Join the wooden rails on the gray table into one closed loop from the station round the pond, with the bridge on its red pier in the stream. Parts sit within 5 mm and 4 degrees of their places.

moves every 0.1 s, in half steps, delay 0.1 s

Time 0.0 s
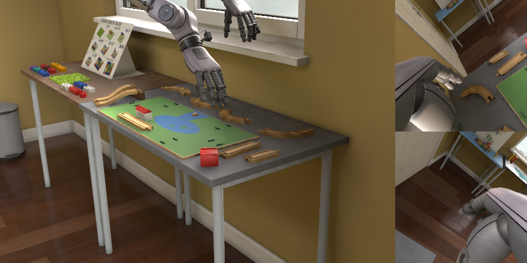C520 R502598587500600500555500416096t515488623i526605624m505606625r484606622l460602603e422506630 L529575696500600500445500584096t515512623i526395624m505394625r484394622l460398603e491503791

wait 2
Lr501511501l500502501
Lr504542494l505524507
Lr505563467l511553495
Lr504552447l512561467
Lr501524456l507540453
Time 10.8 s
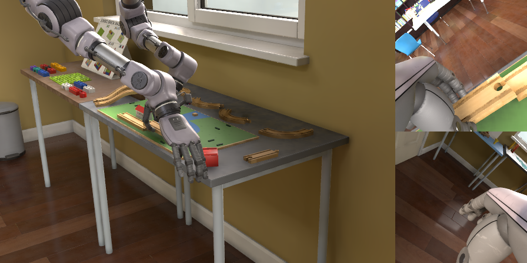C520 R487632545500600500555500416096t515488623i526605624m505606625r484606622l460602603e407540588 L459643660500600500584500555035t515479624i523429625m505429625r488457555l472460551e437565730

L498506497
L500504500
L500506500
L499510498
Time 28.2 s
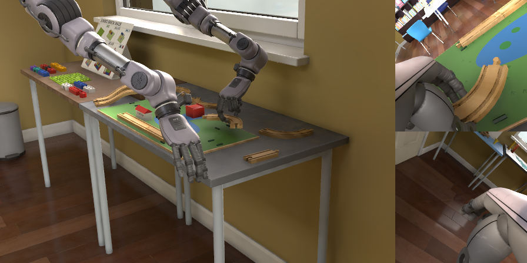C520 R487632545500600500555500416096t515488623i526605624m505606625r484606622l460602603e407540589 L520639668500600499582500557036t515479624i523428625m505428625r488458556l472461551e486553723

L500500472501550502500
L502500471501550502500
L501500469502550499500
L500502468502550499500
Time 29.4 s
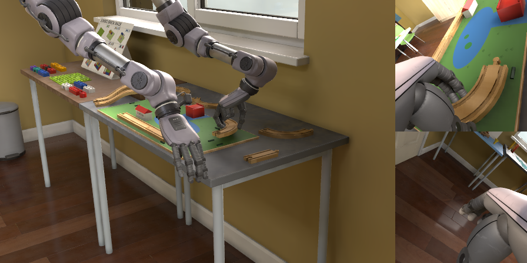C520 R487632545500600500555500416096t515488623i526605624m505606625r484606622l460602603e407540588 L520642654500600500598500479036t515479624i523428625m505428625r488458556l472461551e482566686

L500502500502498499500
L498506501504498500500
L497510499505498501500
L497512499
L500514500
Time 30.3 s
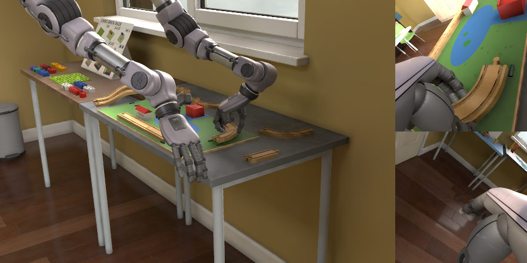C520 R487632545500600500555500416096t515488623i526605624m505606625r484606622l460602603e407540588 L520646654499600502598501480036t515479624i523428625m505428625r488458556l472461551e482566682

hold
hold
L500500500
L500502500t500489498i500506499m500505499
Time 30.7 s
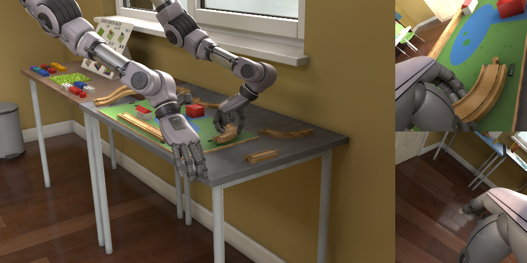C520 R487632545500600500555500416096t515488623i526605624m505606625r484606622l460602603e407540588 L520646654499600502598501480036t516479624i523428625m505428625r488457555l472460551e482566681

L500506500t500496500i500502500m500502500
L500508500t500501500i500499500m500499500
hold
Li500499500m500499500
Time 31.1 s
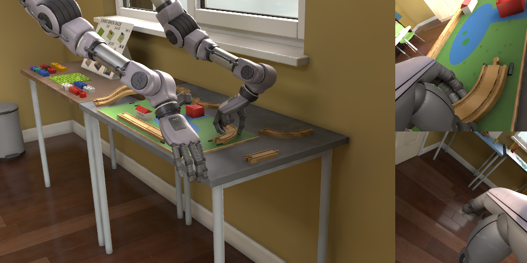C520 R487632545500600500555500416096t515488623i526605624m505606625r484606622l460602603e407540588 L520647654499600503598501480038t516480625i523427626m505427625r488457555l472460551e482566681

Lt500501500i500499500m500499500
Lt500503500i500497500m500497500
Lt500505500i500496500m500496500
Lt500503500i500496500r500501502l500501501
L500498500t500501500i500499500m500499500r500501505l500501504
L500486500t499502500i500497500m500497500r500503506l500501504
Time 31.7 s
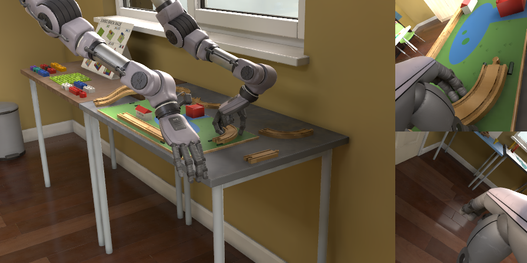C520 R487632545500600500555500416096t515488623i526605624m505606625r484606622l460602603e407540588 L520647654499600502598501480048t516485624i523422626m505422625r488458556l472460552e482566681

L500470500t499504500i500495500m500495500r500502507l500501505
L499452503r500501505l500501504
L498442501t500503500r500500504l500501504
L500440500
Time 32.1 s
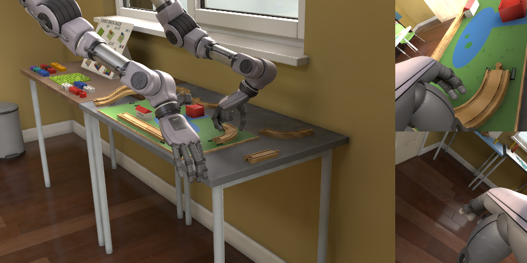C520 R487632545500600500555500416096t515488623i526605624m505606625r484606622l460602603e407540588 L520642654500600502598501480055t515488624i524418626m505418625r489460564l473462557e482566685

L500450500497500499500
L500470500r500500501
L499490503
hold
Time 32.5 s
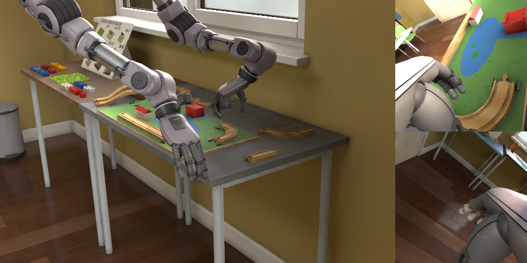C520 R487632545500600500555500416096t515488623i526605624m505606625r484606622l460602603e407540588 L520632654500600501598500480057t515489624i524417626m505417625r489460566l473462559e483565693

hold
hold
hold
B498500503
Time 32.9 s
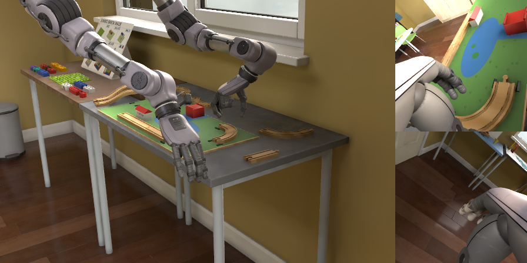C520 R487632545500600500555500416096t515488623i526605624m505606625r484606622l460602603e406540588 L520632654500600501598500480057t515489624i524417626m505417625r489460566l473462559e483565693

B494497510
B488494522
B481489534
B475486545
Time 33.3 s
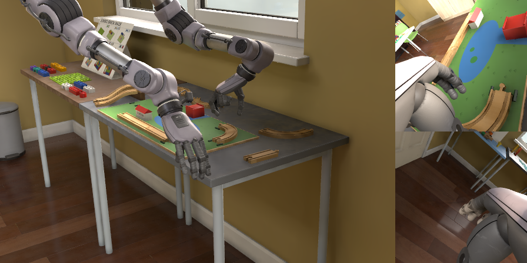C520 R489632550500600500558500419096t515488623i526605624m505606625r484606622l460602603e407540590 L517632661500600501599500484057t515489624i524417626m505417625r489460566l473462559e480565696

B470482556
B465480565
B462477571
B459475577
